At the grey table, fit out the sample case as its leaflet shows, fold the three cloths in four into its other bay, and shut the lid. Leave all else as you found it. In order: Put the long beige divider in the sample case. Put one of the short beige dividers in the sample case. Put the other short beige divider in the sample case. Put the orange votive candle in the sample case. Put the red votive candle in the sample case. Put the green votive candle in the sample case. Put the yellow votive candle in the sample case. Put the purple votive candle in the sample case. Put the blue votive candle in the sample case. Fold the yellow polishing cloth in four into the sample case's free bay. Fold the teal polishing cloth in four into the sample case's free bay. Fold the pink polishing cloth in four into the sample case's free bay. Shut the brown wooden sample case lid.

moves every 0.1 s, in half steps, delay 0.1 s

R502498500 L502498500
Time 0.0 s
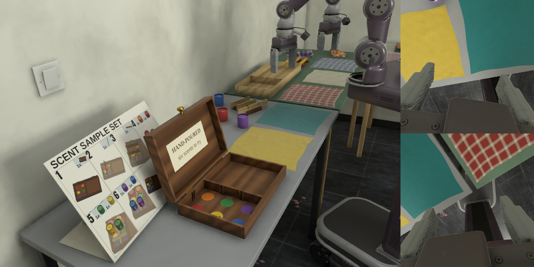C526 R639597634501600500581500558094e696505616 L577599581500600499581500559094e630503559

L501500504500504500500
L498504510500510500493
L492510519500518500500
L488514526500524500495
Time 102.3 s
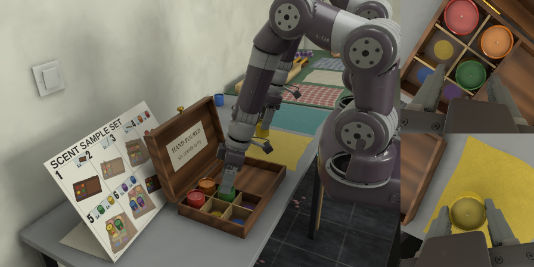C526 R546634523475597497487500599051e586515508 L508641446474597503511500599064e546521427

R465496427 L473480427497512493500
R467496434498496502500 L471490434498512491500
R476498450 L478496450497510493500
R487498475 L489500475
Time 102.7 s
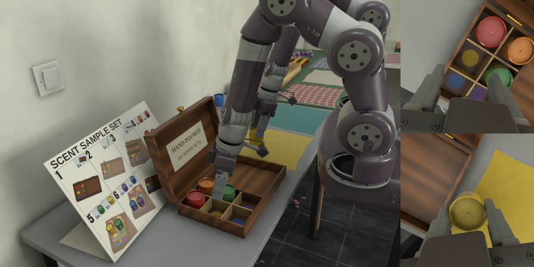C526 R539634510474597496485500599051e582515503 L503637433479598504519500598067e538516422

hold
Le506502499
R504496501500500500500
R502498500 L502498500
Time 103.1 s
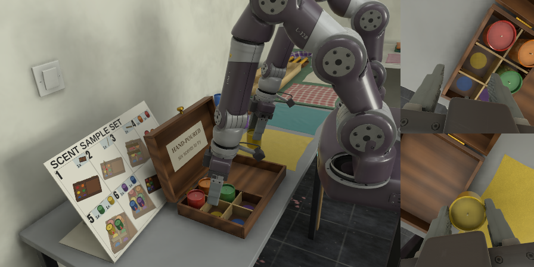C526 R537634507474596496484500599051e582515501 L501637430480598504521500598067e536515420

Le518508494
R495498487 L495498487500504498500
R478498452500498500500 L485496454499510494500
R460496422500496500500 L467492423498516489503
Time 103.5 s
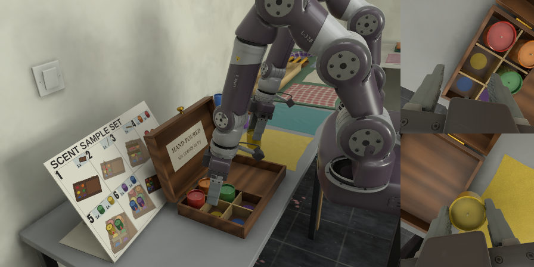C526 R537634506474597496485500599051e581516501 L501637429481598504521501598067e538516419

R451498405500496500500e447496450 L458492409497520487500
R452496408e447492452 L462492412496520489500e476506450
R465494427498496502500e458494458 L472494431495516493500e494514460
R477498446 L482496449495512495500
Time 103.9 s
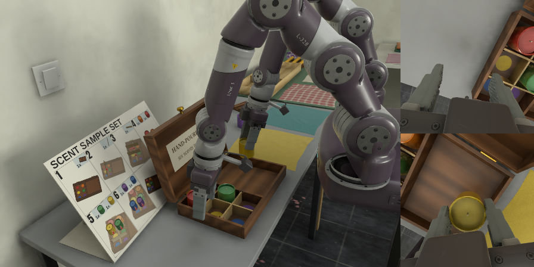C526 R527635487475597496482499598051e569515489 L492636411490599504535499594070e532517407

R479492457 L487492458495510497500
R477496456500498500500e491508474 L484494460497508495500e488508479
R464496437 L478496450497510495500
R457494415500496500500 L474496439495514493503
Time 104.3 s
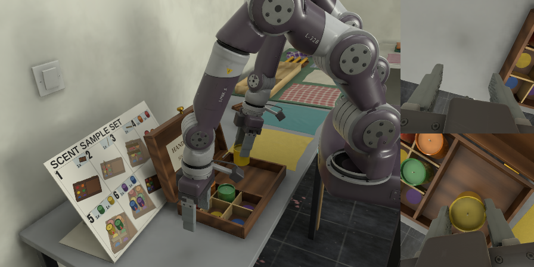C526 R523634479474596494481501598051e566515485 L489635403493600503541500591070e530518403

R444484398 L474488441495514495500
R448494399502498500500 L480494449495510495500
R455498406500496502500 L486496462497508495500
R456496411498496502500 L491496476497506497500
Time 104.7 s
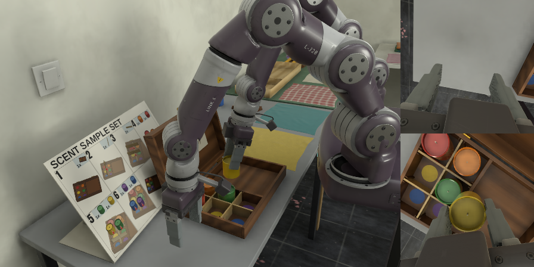C526 R512634458475597495478499598051e563521472 L483634390499600501549500587073e527522396

R459498415498496502500 L495496487
R465500425 L501496496
R473514445498498502500
R483530466
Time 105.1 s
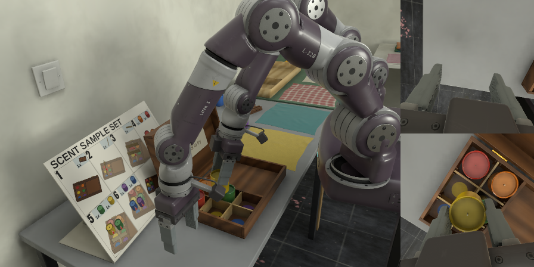C526 R504634443475597494476499597051e561526466 L482634387500600500551500586073e526522396

R493536484
R499528496
R502514500
R504504501
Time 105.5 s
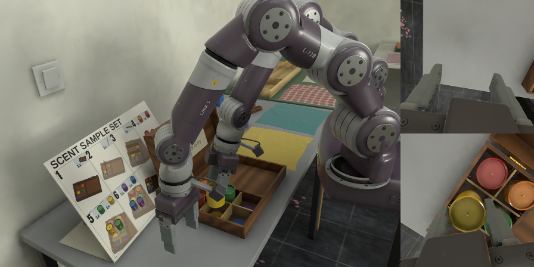C526 R501641438475597494476500597051e558533462 L482634387500600500551500586073e527522396

hold
hold
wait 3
R503496505
hold
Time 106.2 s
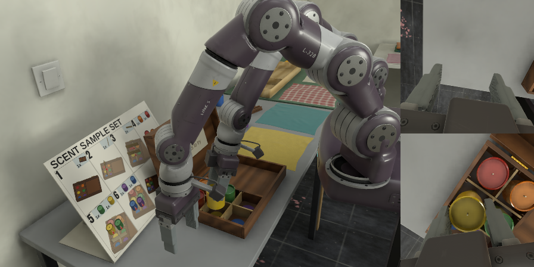C526 R501642438475597493476500597051e557533462 L482634387500600500551500586073e527522396

hold
R502498500
hold
R502502500
R503508503
R503518503
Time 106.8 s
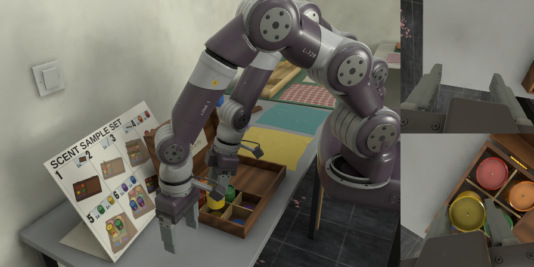C526 R501642438475597493476500597051e557533462 L482634387500600500551500586073e527522396

R503524503
R502526500
R502526500
R502522500
